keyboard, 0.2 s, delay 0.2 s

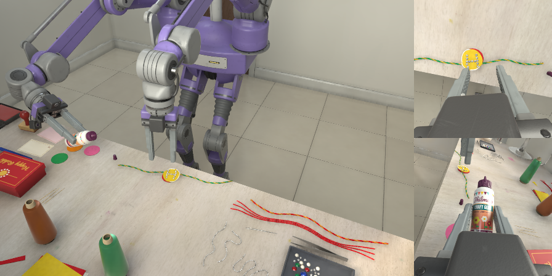R -335 525 677, 76 35 -54, -49 -23 -84, 34. L -107 538 616, -3 100 -6, -99 -2 11, 44. Camera 598, 1 61 79, 100 -1 0

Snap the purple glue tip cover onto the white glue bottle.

R> x6 L> a31 r5 w14 k5 e6 j1 x11
